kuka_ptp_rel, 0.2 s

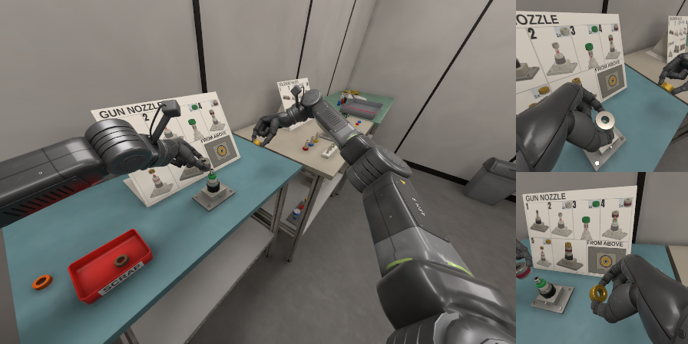R joints 101 49 -72 43 124 -80 -8, 635 -349 156, -20 64 -75, 95 30 0, 15, tips 14 26 124, 15 66 125, 7 45 62, -10 43 56, -22 42 51. L joints 102 16 -82 89 63 -52 96, 582 -134 154, -2 -70 -72, -100 2 1, 18, tips 15 -23 124, 15 -67 125, 7 -44 63, -10 -42 56, -22 -42 51. Torso joints 189. Base. Camera 153 -48 437, 68 -44 -59, -49 -87 8

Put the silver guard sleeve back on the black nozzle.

R: PTP_REL {A1 0.14, A2 0.03, A3 0.00, A4 0.10, A5 -0.04, A6 -0.02, A7 0.12}
R: GRIP(0.3)
L: PTP_REL {A1 -0.37, A2 -2.36, A3 -0.56, A4 -2.71, A5 -0.64, A6 0.84, A7 -0.07}
L: GRIP(3.4)
